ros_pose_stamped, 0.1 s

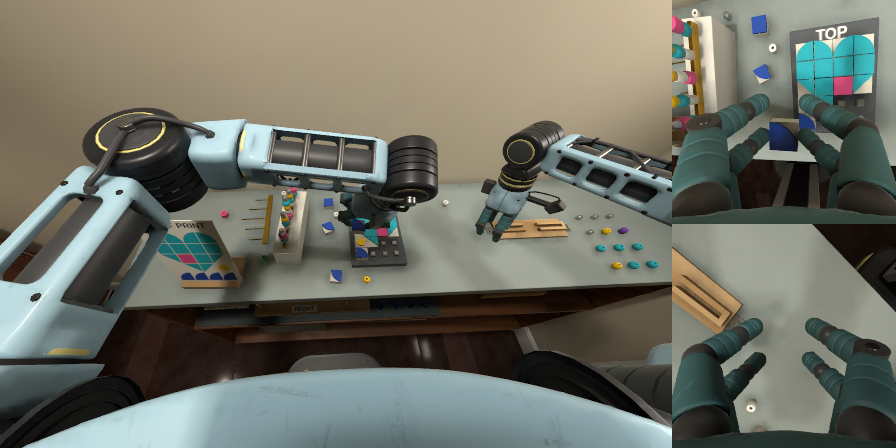R 416 -412 89, -19 -16 -97, -65 76 0, 36, tips 19 -26 131, 19 26 131, -19 26 131, -19 -26 131. L 417 -72 161, 36 18 -92, -8 -97 -22, 25, tips 19 21 131, 19 -20 131, -19 -21 131, -19 21 131. Base. Head -3 56. Camera 125 -6 572, 55 -3 -83, -5 -100 0
right_pose: {position: {x: 0.4156, y: -0.4119, z: 0.0890}, orientation: {x: 0.343, y: -0.931, z: 0.042, w: 0.115}}
right_gripper: {position: 0.0362}
right_thumb: {thumb_x: 0.0186, thumb_y: -0.0259, thumb_z: 0.1310}
right_index: {index_x: 0.0186, index_y: 0.0265, index_z: 0.1307}
right_middle: {middle_x: -0.0186, middle_y: 0.0260, middle_z: 0.1311}
right_ring: {ring_x: -0.0186, ring_y: -0.0259, ring_z: 0.1309}
left_pose: {position: {x: 0.4169, y: -0.0725, z: 0.1608}, orientation: {x: -0.977, y: 0.060, z: -0.176, w: 0.101}}
left_gripper: {position: 0.0249}
left_thumb: {thumb_x: 0.0186, thumb_y: 0.0207, thumb_z: 0.1311}
left_index: {index_x: 0.0186, index_y: -0.0204, index_z: 0.1310}
left_middle: {middle_x: -0.0186, middle_y: -0.0211, middle_z: 0.1310}
left_ring: {ring_x: -0.0186, ring_y: 0.0215, ring_z: 0.1311}
base: {forward: 0.0000, left: 0.0000, turn_left: 0.000}
head: {pan: -0.050, tilt: 0.980}

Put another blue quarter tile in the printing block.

right_pose: {position: {x: 0.4157, y: -0.4118, z: 0.0889}, orientation: {x: 0.343, y: -0.931, z: 0.042, w: 0.116}}
right_index: {index_x: 0.0186, index_y: 0.0265, index_z: 0.1306}
right_middle: {middle_x: -0.0186, middle_y: 0.0257, middle_z: 0.1310}
right_ring: {ring_x: -0.0186, ring_y: -0.0260, ring_z: 0.1310}
left_pose: {position: {x: 0.4046, y: -0.1172, z: 0.1031}, orientation: {x: -0.980, y: 0.029, z: -0.173, w: 0.098}}
left_gripper: {position: 0.0247}
left_thumb: {thumb_x: 0.0186, thumb_y: 0.0213, thumb_z: 0.1304}
left_index: {index_x: 0.0186, index_y: -0.0199, index_z: 0.1310}
left_middle: {middle_x: -0.0186, middle_y: -0.0172, middle_z: 0.1300}
left_ring: {ring_x: -0.0186, ring_y: 0.0165, ring_z: 0.1301}
base: {forward: 0.0000, left: -0.0001, turn_left: 0.000}
